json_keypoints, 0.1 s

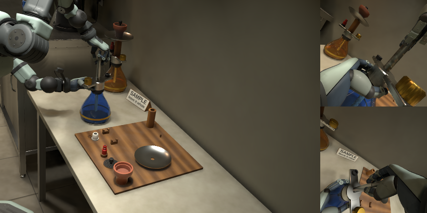R 470 -238 268, -1 0 -100, 52 -86 0, 9, tips 13 24 104, 21 44 105, 5 48 105, -8 36 47. L 468 -234 156, -1 -100 1, -100 1 -1, 50, tips 13 -6 104, 19 -69 105, 4 -69 105, -10 -67 102. Base. Camera -751 -937 834, 84 28 -46, 39 -91 15
{"right": {"points": [470.5, -237.6, 388.3, 462.3, -225.7, 268.3, 477.3, -250.7, 268.3], "thumb": [13.5, 24.5, 104.1], "index": [20.6, 44.1, 104.9], "middle": [4.7, 48.3, 105.2], "ring": [-8.3, 36.4, 46.5]}, "left": {"points": [469.7, -114.2, 154.9, 433.3, -233.8, 155.1, 503.3, -234.6, 155.9], "thumb": [13.5, -6.5, 104.3], "index": [18.5, -69.0, 105.4], "middle": [3.9, -69.3, 105.2], "ring": [-9.6, -66.7, 102.3]}, "base": [0.0, 0.0, 0.000]}

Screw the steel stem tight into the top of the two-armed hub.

{"right": {"points": [469.0, -240.7, 388.6, 468.5, -230.6, 268.6, 469.6, -250.6, 268.6], "thumb": [13.5, 37.5, 100.1], "index": [18.5, 39.1, 102.9], "middle": [4.4, 39.3, 101.0]}, "left": {"points": [469.6, -113.6, 151.1, 440.8, -233.3, 150.3, 495.9, -233.9, 150.4], "thumb": [14.2, -43.5, 94.5], "index": [16.4, -49.9, 102.4], "middle": [3.6, -57.4, 102.4], "ring": [-9.5, -60.9, 101.5]}, "base": [0.0, 0.3, 0.000]}
